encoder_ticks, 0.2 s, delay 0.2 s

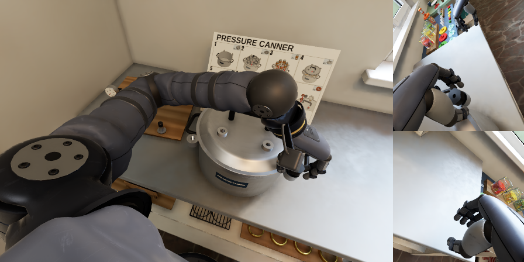R joints 14 42 0 123 47 -90 9, 484 -300 96, 0 0 -100, 96 27 0, 34, tips 16 22 124, 21 71 125, 4 72 125, -13 72 121, -28 74 109. L joints 67 35 -61 130 65 -82 31, 408 22 179, 0 0 -100, -58 82 0, 39, tips 13 -22 124, 24 -75 126, 5 -78 126, -10 -40 66, -21 -39 60. Torso joints 711. Base. Head 41 50. Camera 111 51 558, 48 42 -76, 66 -75 0
2210,2523,2043,3447,2578,1022,2154,34,16,22,124,21,71,125,4,72,125,-13,72,121,-28,74,109,2812,2447,1358,3525,2787,1114,2404,39,13,-22,124,24,-75,126,5,-78,126,-10,-40,66,-21,-39,60,711,0,0,2048,2517,2614

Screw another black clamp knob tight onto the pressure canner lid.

2214,2522,2039,3444,2576,1022,2154,34,15,22,124,22,72,125,4,72,125,-13,72,121,-28,74,109,2821,2416,1353,3443,2794,1131,2350,35,15,-22,124,24,-72,125,6,-72,125,-10,-40,66,-21,-39,60,711,0,0,2048,2517,2614
